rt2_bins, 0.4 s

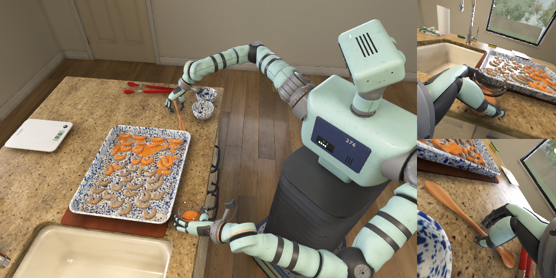R 334 -636 925, -1 0 -100, 94 -35 -1, 29, tips 13 19 104, 18 60 105, 4 60 105. L 589 -150 956, -23 -84 -50, -97 26 0, 74, tips 13 4 104, 18 -83 105, 3 -82 105. Camera 786 218 1720, -41 -56 -72, -80 60 -1

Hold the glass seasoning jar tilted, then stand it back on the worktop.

0 128 128 124 128 128 128 164 128 128 128 128 128 128 128 128 128 128 128 128 128 128 128 22 128 128 128 128 128 129 128 128 128
